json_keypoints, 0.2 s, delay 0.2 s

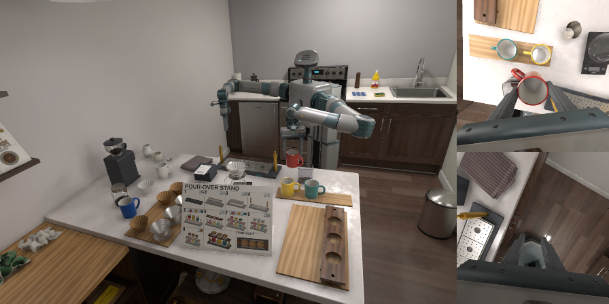R 602 -247 199, 0 0 -100, -46 -89 0, 44. L 456 406 213, -1 0 -100, 91 -42 -1, 75. Base. Camera 1239 1510 923, -30 -84 -45, -92 38 -10
{"right": {"points": [601.8, -246.8, 319.5, 616.7, -218.7, 199.4, 586.9, -275.6, 199.5]}, "left": {"points": [457.3, 406.2, 332.8, 499.3, 386.3, 212.4, 412.8, 426.3, 213.3]}, "base": [0.0, 0.0, 0.000]}

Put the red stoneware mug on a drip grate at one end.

{"right": {"points": [601.8, -247.2, 319.8, 616.7, -219.0, 199.7, 586.8, -275.9, 199.8]}, "left": {"points": [515.3, 295.0, 326.5, 546.9, 266.1, 206.5, 483.8, 323.6, 206.4]}, "base": [-0.1, 0.0, 0.000]}
